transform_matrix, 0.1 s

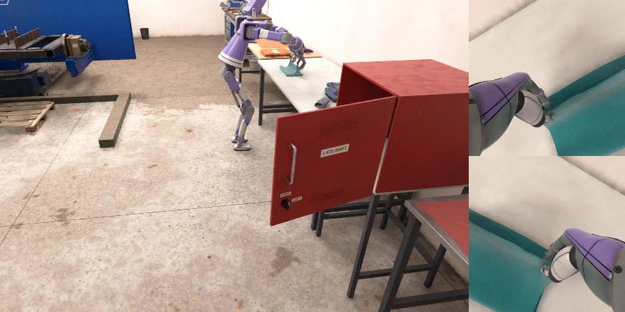R 532 -124 872, -41 14 -90, 91 0 -42, 0, tips 16 43 122, 21 57 125, 4 55 124, -13 52 122. L 540 119 873, -41 -14 -90, -91 0 41, 0, tips 15 -38 124, 21 -54 125, 4 -52 124, -13 -49 121. Base. Camera -544 -3246 1742, 12 86 -50, 99 -14 0
right matrix: 0.057 0.910 -0.411 0.532 0.989 0.003 0.145 -0.124 0.133 -0.415 -0.900 0.872; gripper: 0.000; thumb: 0.016 0.043 0.122; index: 0.021 0.057 0.125; middle: 0.004 0.055 0.124; ring: -0.013 0.052 0.122
left matrix: 0.054 -0.911 -0.410 0.540 -0.990 0.003 -0.138 0.119 0.126 0.413 -0.902 0.873; gripper: 0.000; thumb: 0.015 -0.038 0.124; index: 0.021 -0.054 0.125; middle: 0.004 -0.052 0.124; ring: -0.013 -0.049 0.121
base: 0.000 0.000 0.000

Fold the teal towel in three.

right matrix: 0.071 0.860 -0.506 0.538 0.991 -0.002 0.135 -0.125 0.115 -0.511 -0.852 0.860; thumb: 0.017 0.058 0.116; index: 0.020 0.045 0.120; middle: 0.005 0.052 0.122; ring: -0.013 0.053 0.122
left matrix: 0.067 -0.862 -0.503 0.546 -0.990 0.004 -0.139 0.119 0.122 0.508 -0.853 0.861; thumb: 0.018 -0.060 0.115; index: 0.020 -0.041 0.120; middle: 0.004 -0.049 0.123
